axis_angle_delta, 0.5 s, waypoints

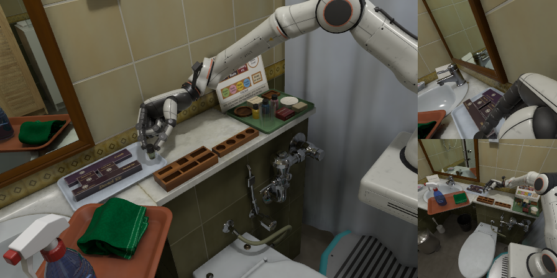R 662 482 73, -43 72 -54, 83 55 8, 4, tips 21 49 176, 22 86 178, 10 63 93, -14 60 83, -31 58 75. Base. Camera -34 878 577, 63 -55 -55, -71 -69 -12

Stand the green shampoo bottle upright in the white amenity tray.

position: 0.5 0.3 -2.1; rotation: 0.44 0.81 -0.39 6.6; gripper: 0.0; thumb: 0.1 0.5 -0.1; index: 0.0 -0.4 -0.1; middle: 0.0 0.0 0.0; ring: 0.0 0.0 -0.1; little: 0.0 0.0 0.0
base: 0.0 0.0 0.0
